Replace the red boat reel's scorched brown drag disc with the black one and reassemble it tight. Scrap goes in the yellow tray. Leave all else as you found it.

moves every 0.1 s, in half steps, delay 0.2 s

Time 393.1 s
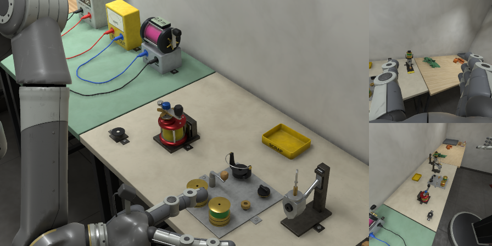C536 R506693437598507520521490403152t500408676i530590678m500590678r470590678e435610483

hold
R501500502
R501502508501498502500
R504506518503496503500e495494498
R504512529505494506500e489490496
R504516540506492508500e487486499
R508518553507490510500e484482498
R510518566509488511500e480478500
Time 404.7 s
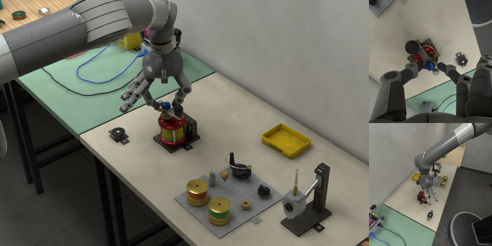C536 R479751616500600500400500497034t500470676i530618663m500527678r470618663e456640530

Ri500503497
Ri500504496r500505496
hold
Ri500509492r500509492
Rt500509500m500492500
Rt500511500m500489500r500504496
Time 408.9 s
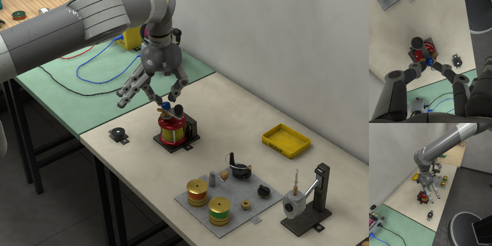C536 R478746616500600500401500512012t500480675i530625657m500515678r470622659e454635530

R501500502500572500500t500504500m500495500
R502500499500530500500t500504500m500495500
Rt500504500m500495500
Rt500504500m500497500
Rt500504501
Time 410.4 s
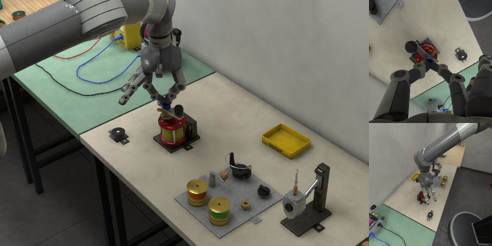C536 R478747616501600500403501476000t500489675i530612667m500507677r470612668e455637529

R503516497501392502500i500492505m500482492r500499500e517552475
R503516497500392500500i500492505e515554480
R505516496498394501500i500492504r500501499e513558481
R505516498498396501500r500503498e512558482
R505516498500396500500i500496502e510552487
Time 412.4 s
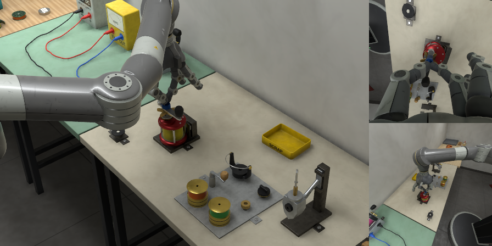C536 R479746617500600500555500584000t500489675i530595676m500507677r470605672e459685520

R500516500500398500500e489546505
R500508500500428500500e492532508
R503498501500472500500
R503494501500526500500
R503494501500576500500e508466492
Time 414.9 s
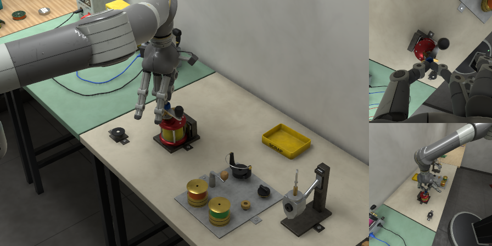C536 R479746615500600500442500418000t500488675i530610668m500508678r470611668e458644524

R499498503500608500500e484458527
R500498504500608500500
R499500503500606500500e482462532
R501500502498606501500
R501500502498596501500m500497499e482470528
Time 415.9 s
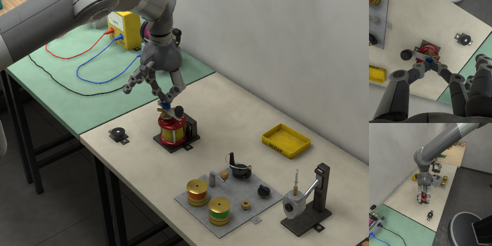C536 R479745616500600500414500552000t500487675i530611668m500507678r470612668e450628535

R498522501500492500500
R499516498500454500500t500502500
R500516496500412500500t500507498m500491497
R500516496500394500500t500511496i500497502m500485493r500503498e524546470
R502514495498392501500i500495503m500484494r500501499e525554467
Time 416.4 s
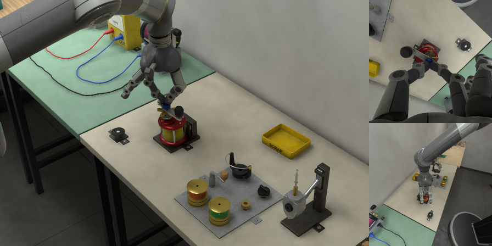C536 R478747616500600500402500520000t500486676i530611668m500507677r470612668e452631533

R504514494498392501500t500512495i500494504m500483493r500499500e523554472
R505514496500390500500t500513495i500494504m500482492r500497502e519550474
R505514496500390500500i500494503m500481492r500493504e517552475
R505514498500392500500t500513495i500496502r500492505e516554477
R506516499500392500500e514556478
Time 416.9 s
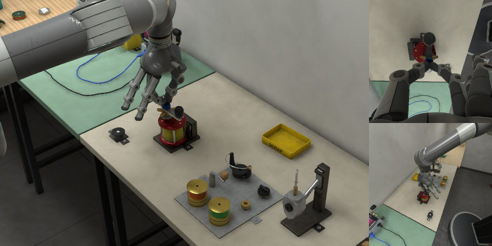C536 R478747615500600500433500426000t500487676i530603673m500506677r470609669e457644525

R506516499500392500500t500513495i500496502r500494503e512556484
R507516501500392500500e510556483
R507516501500394500500r500496502e509554490
R505516502500398500500i500497501r500495502e507554490
R506516504500398500500e505556491
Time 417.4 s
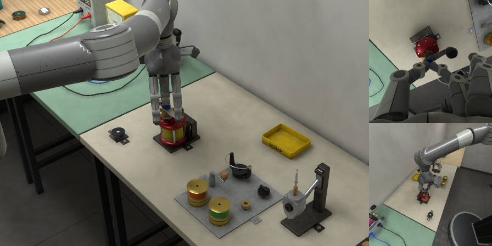C536 R479746615500600500529500404000t500487676i530598675m500506677r470600674e460656521

R504516505500396500500e503554492
R504516505500396500500i500499500r500498501e502552495
R502516505500396500500e500552496
R502516505500396500500e499552498
R501516506500396500500e498550501
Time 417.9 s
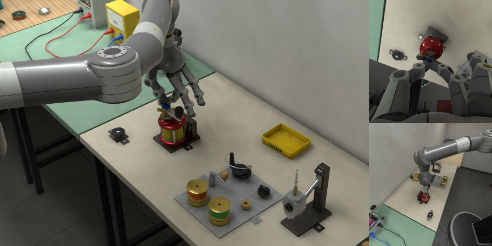C536 R480746615500600500598500480000t500487676i530594676m500506677r470595676e461669519

R501516506500396500500e497550503
R498516505501396502500e496552500
R498516505501396502500e495552502
R497516503500396500500e494550505
R495516504500396500500e492548508
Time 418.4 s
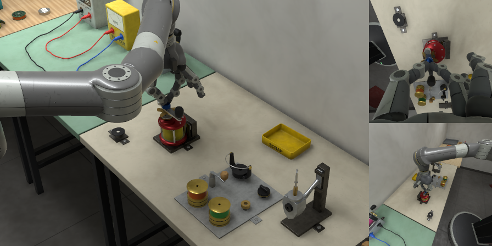C536 R480746616500600500570500571000t500487676i530594676m500505677r470595676e460680520

R495516504498398501500e491548509
R495516502498398501500e490548507
R496512502500408500500e491540504
R498502501500448500500e496518500
R500494500498498501500
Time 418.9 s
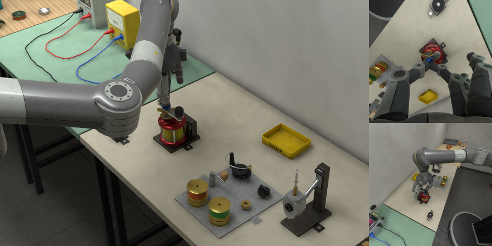C536 R479746617500600500493500600000t500487676i530594676m500505677r470595676e458690521

R500494500500552500500t500511495m500486493e505476498
R502496499500592500500t500512495i500501500m500485492r500501499
R504498498500604500500m500484492e508458492
R505498498500604500500
R503500497501602502500t500512495i500499500r500500501e505462491
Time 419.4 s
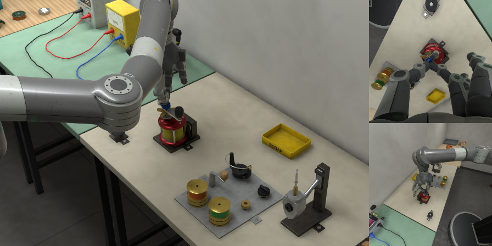C536 R480745617500600500552500585000t500488676i530596676m500505677r470595676e460683521

R503500497502602499500r500499501e504466494
R501500497502602499500
R499500498500600500500t500509496i500496502m500487494r500496501e502462499
R501500497501602502500t500503499i500493503m500497499r500494502
R499500498502602499500t500502499i500503499m500498499r500503498
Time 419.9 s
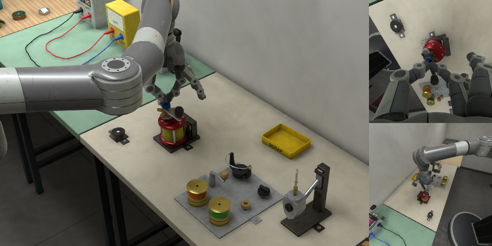C536 R480745616500600500600500504000t500488676i530593677m500506678r470593677e461671520

R498500496500602500500i500511495r500511495e499462498
R497498497500602500500i500515493r500514493
R498500496500602500500t500502498i500512494r500512494e496456502
R499498498500602500500i500508495m500497498r500508496
R497500499500602500500r500505497e494460507
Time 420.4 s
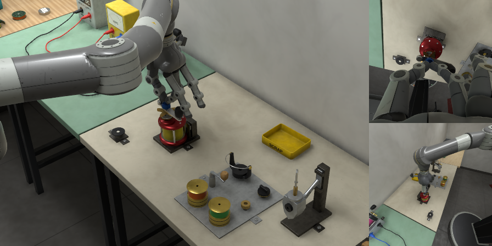C536 R480745615500600500565500424000t500487676i530605672m500507678r470604671e461659520

R496498500500604500500i500503498m500498499
R496500500500606500500e491456509
R496500502500606500500r500501499
R496500502500608500500e488454516
R498498501500608500500
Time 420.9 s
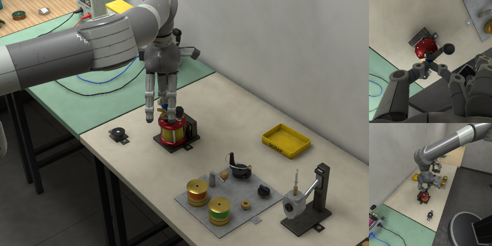C536 R479746615500600500460500408000t500487675i530610668m500507677r470609668e458646523

R496500502500606500500r500501500
R499500503500606500500e483458525
R499498503500606500500
R501498502500606500500e480462529
R500498504500606500500
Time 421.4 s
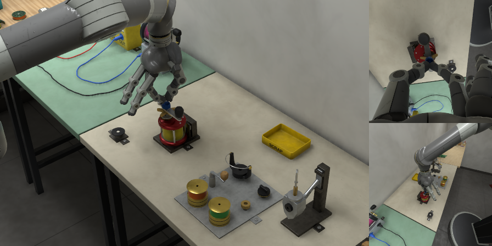C536 R478746616500600500403500477000t500487675i530610668m500507677r470611668e453633530

R500500504500606500500
R501500502500578500500e486478522
R500500500498534501500
hold
R500500500500498500500
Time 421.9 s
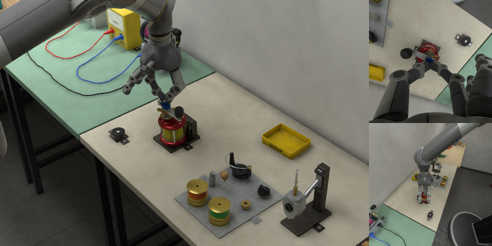C536 R479745616500600500415500552000t500487675i530610668m500507677r470611668e449626537

hold
hold
R500508500
R498518501
R497518499500472500500
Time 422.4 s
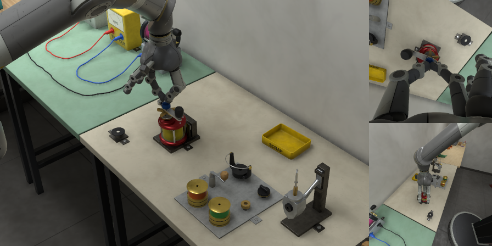C536 R479746616500600500414500552000t500487675i530610668m500507677r470611668e449627537

R500514496500426500500t500505498i500501499m500493498r500501499
R502514495500398500500t500507498m500492498e526542469
R501514493498392501500t500508498i500499500m500491498r500499501e527548466
R504514494498392501500t500509497i500497502m500489497r500497502e524550470
R504514494500392500500i500496503m500488496r500495503e522550471
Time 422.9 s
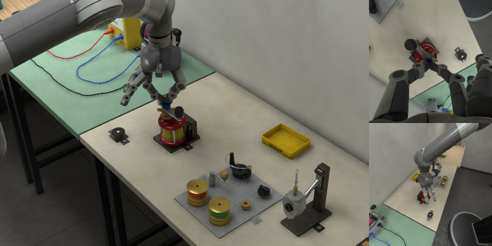C536 R478746616500600500403500477000t500486676i530610668m500506677r470611668e453633531

R505516496500392500500t500510496i500495503m500486495e520552471
R506516495500390500500t500511496i500495503m500485494r500495503e518552477
R507516497500390500500t500512496i500494503m500484494r500494503e516554477
R508516499500392500500t500513495i500494503m500483493r500494503e515558480
R507516501500394500500t500513495i500494503m500481492r500494503e512556484
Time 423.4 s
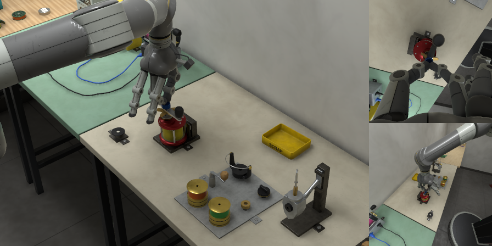C536 R478746615500600500461500408000t500487676i530603672m500506677r470604672e458646524

R507516501500394500500i500495503r500494503e510554489
R508516503500396500500e509554490
R506516504502398499500e508556488
R506516504502398499500i500498501r500498501e506554489
R504516505500396500500e504554494
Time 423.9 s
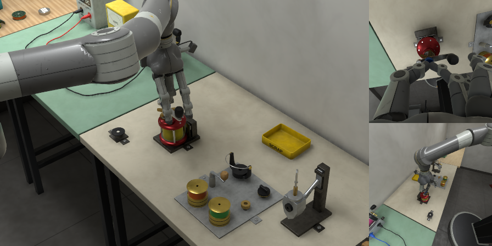C536 R480746615500600500557500418000t500487676i530597676m500506677r470596675e460658520

R502516505500396500500e504556498
R502516505500396500500e501550497
R501516506500398500500e499552498
R501516506500398500500e498556501
R499516507500396500500e497552503
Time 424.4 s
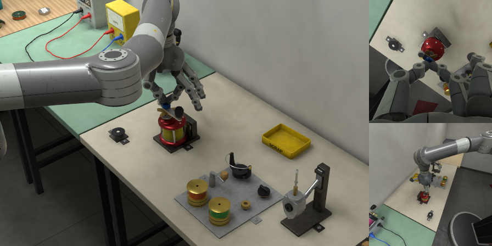C536 R480746615500600500600500502000t500487676i530596676m500505677r470595676e461670519

R498516505500396500500e496548502
R496516506498396501500e495546502
R495516504498396501500e494550505
R495516504501396502500e492552501
R495516502501398502500e492550506
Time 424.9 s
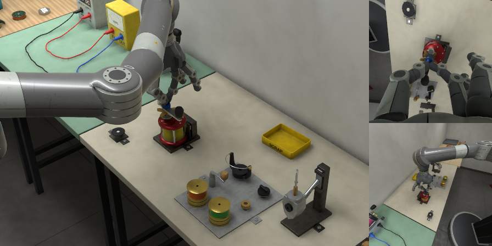C536 R480746617501600500544500590000t500487676i530596676m500505677r470595676e460681520

R494516501498400501500e491544504
R496508500498432501500e494528507
R497496499
R500494500500532500500i500499500m500483492r500499500
R502496499500580500500t500511495i500501499m500487493r500501500e506466495
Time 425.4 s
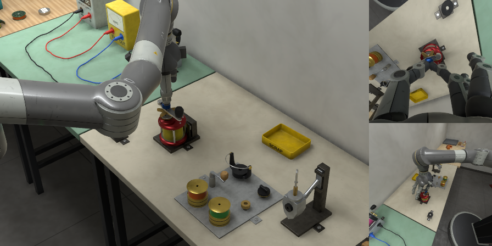C536 R479746617500600500491500600000t500487676i530595676m500505677r470595676e459688521

R504498498500600500500t500512495m500486493r500502499
R504500498500604500500m500485492e506460493
R504498498500604500500t500513495i500500501m500484492r500499500
R503500497503602501500i500499501e505462496
R503498497502602499500e503464497
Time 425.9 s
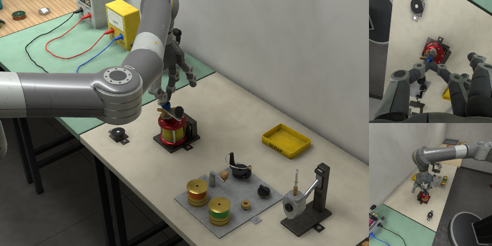C536 R480745617500600499576500565000t500488676i530597676m500505677r470596676e461677520

R500500496500602500500t500509496i500496502m500488495r500495502
R499500498500602500500t500502499i500495502m500498499r500494503e502460499
R499500498502602499500t500502498i500503498r500503499
R499500498502602499500i500510495r500511495e498458496
R500498496501600502500i500513493m500497498r500514493
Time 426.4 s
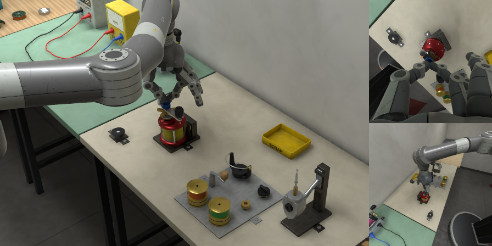C536 R480745616500600500598500481000t500487676i530593677m500507678r470592677e461666520

R497500497501602502500i500511494r500511494e496458502
R497500499500606500500t500502499i500507496r500508496
R497500497500606500500i500505497m500498499r500505497e493454510
R497498499500606500500
R496500500500606500500r500501499e490454517
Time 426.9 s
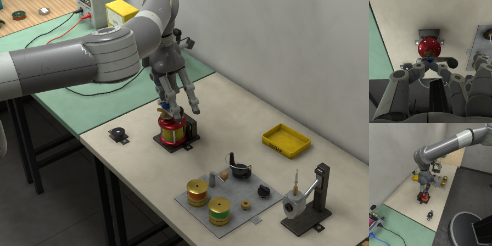C536 R480745615500600500537500407000t500487676i530608669m500507677r470609669e460653521

R496500500500606500500
R496500500500606500500e487456521
R498498501500606500500
R499500503500608500500e485458524
R499500503500608500500
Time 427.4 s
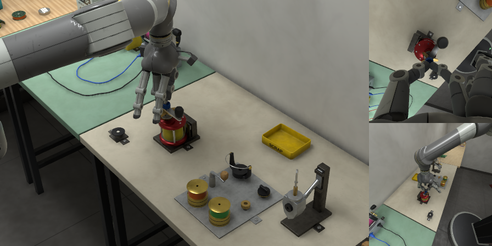C536 R479745615500600500431500428000t500487676i530610668m500507677r470610668e456639526

R497500503500606500500i500501500
R497498503500606500500m500497499e480464529
R499498503500606500500
R501500502500606500500
R502498504500590500500i500501499
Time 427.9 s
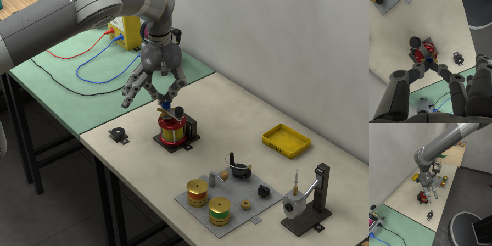C536 R478745616500600500403500523000t500487676i530611668m500507677r470610668e450628534

R501498502500548500500
Ri500500499
Ri500499500
hold
hold
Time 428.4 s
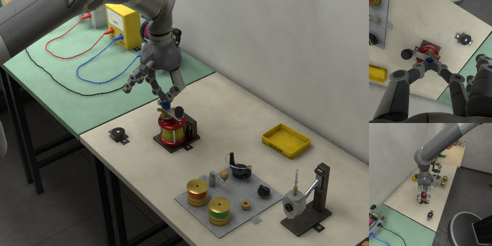C536 R479745616500600500415500552000t500487676i530610668m500507677r470610668e447624538

R498512501
R500522500500492500500
R499516498500454500500e519528483
R500514496498412501500t500507497m500491497r500501500
R502514495498394501500t500512495i500496503m500484494r500497502
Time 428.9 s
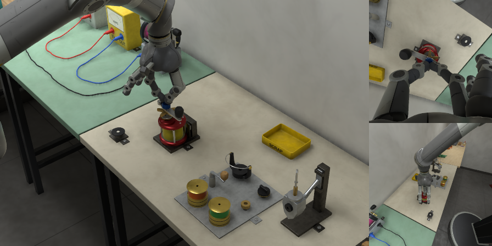C536 R478746617501600500408500538000t500486676i530610668m500506676r470610668e449626537

R504514494500392500500t500513495i500493504m500483493r500493504e527546466
R504514494500392500500i500492505e527550466
R505514496498390501500t500513495i500492505r500492504e524554470
R506514495500390500500i500492504m500482493r500492504
R507514497500392500500t500514495r500492504
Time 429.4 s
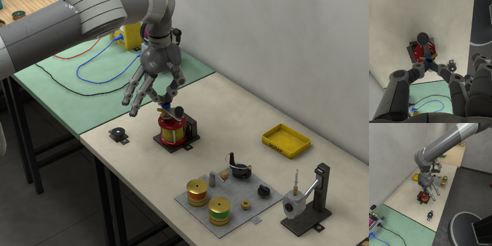C536 R478746616500600500419500441000t500486676i530602673m500506677r470603672e455637528

R508514499500392500500e516552477
R508516499500392500500i500498501e516558477
R506516499500392500500e513556481
R507516501500392500500e511556486
R508516503500394500500e510556487
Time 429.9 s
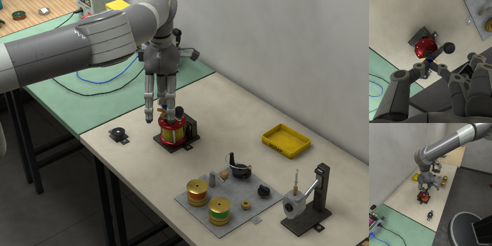C536 R479746615500600500520500402000t500487676i530595676m500506677r470595676e459650523

R506516504500396500500e507554486
R504516505500396500500e506558489
R504516505500396500500e505556496
R502516505500396500500e503552497
R502516505500396500500
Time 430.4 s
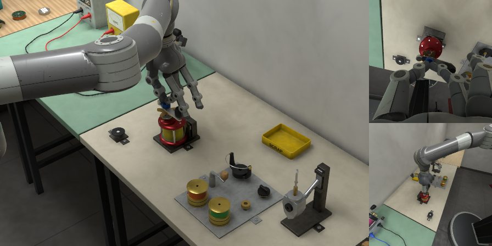C536 R480746615500600500589500454000t500487676i530595676m500506677r470595676e461662520

R501516506501398502500e500552500
R501516506501398502500e498558496
R498516505500396500500i500499500r500499500e497556499
R496516506500396500500e496550502
R496516506500396500500e495548504
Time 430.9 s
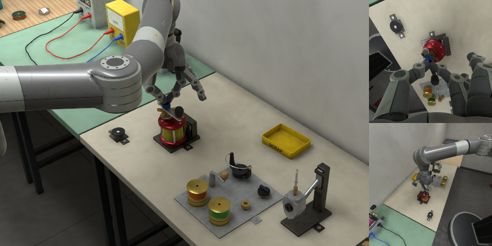C536 R480746616501600500582499557000t500487676i530594676m500505677r470595676e461674519

R495516504500396500500e495548502
R495516502498396501500e493550503
R495516502499396503500e492550506
R496512502499414503500e492540501
R497502499500454500500
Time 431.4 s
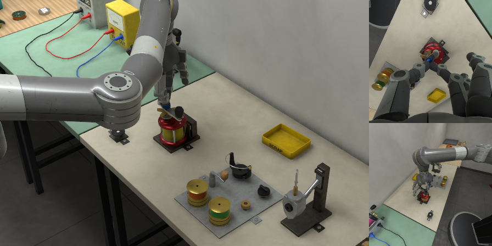C536 R480746617500600500507500600000t500487676i530594676m500505677r470594676e459685521

R498494501500504500500
R500494500500558500500t500511495i500501500m500485493e505470498
R504496498500594500500t500511495i500502499m500486493r500502500e506464499
R505500498500604500500t500512495m500484492
R505500498500602500500r500501500e505458496
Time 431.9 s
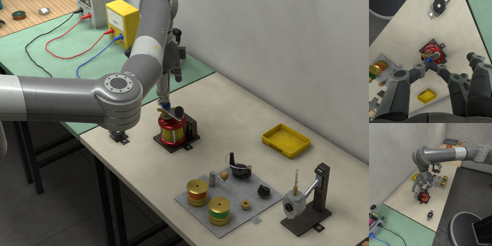C536 R479745617500600500536500593000t500487676i530595676m500505678r470596676e460682520

R503498497501602502500i500500501r500499500
R501500497503602501500i500499501r500498500e503460492
R501500497500602500500r500499500e502462499
R500500496500602500500t500509496i500495502m500489494r500495502
R501498497500602500500t500503498i500494502m500498498r500494502e499458498
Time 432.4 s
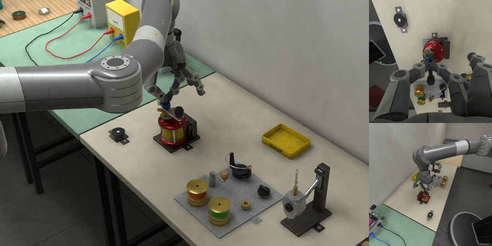C536 R480745616500600500595500531000t500487676i530595676m500505678r470595676e461670520

R498500496500602500500t500502498i500503498m500498499r500504498
R497500499502602499500i500511495m500498499r500512495e497458499
R499500498502600499500i500514493r500515493
R498500496500604500500i500511494r500511494e494456507
R497500497500606500500i500507496r500507496
